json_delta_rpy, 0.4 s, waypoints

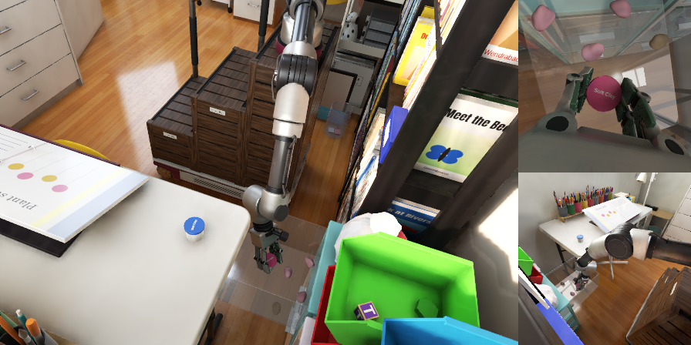R 413 -759 449, 33 -24 -91, -46 -89 6, 48. Camera 473 -1341 1492, -16 67 -73, 94 33 9

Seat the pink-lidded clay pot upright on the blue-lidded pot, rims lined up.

{"arm": {"position": {"x": 23.3, "y": 9.7, "z": 138.2}, "rotation": {"roll": -0.6, "pitch": 0.2, "yaw": -7.1}, "grip": 0.34}}
